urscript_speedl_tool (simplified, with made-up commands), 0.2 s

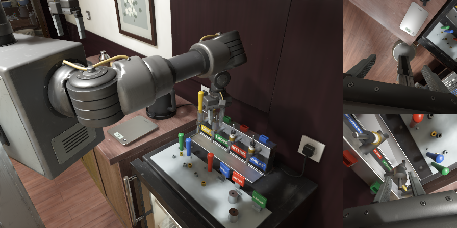R 169 594 890, 0 100 0, -96 0 -28, 40. L -386 206 932, 0 100 0, 87 0 -50, 110. Base. Camera 766, -2 53 85, 100 4 0

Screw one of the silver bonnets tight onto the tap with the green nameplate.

right: speedl(in_tool([0.000, 0.000, 0.000, -0.01, 0.00, -2.07]), a=5)
right: rq_move(162)
left: speedl(in_tool([0.000, 0.000, 0.000, 0.00, 0.00, 0.00]), a=5)
left: rq_move(0)
set_base([0.000, 0.000, 0.00])
